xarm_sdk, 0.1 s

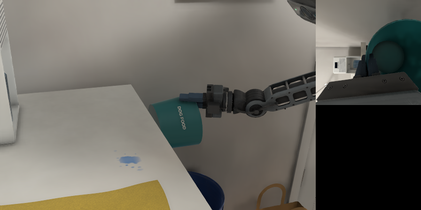R 858 -229 763, 94 34 -3, 4 -20 -98, 9. Camera 438 743 1219, 42 -81 -41, -88 -47 2
arm.set_servo_cartesian([858.5, -228.6, 763.5, -91.7, -11.5, -69.7])
arm.set_gripper_position(84)

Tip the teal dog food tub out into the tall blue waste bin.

arm.set_servo_cartesian([861.4, -216.8, 806.1, -98.7, -17.7, -67.4])
arm.set_gripper_position(0)
